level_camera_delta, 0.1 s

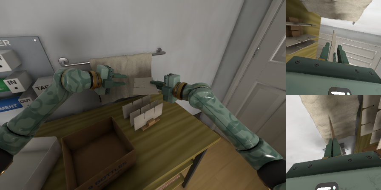R 48 232 457, -72 12 68, 4 99 -13, 2. L -92 216 463, 69 30 66, 28 -95 14, 25. Base. Head 1 33. Camera 501, 0 54 84, 100 0 0

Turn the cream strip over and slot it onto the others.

R501501503507494485498 L491512503508508512500 B500500500 E500500
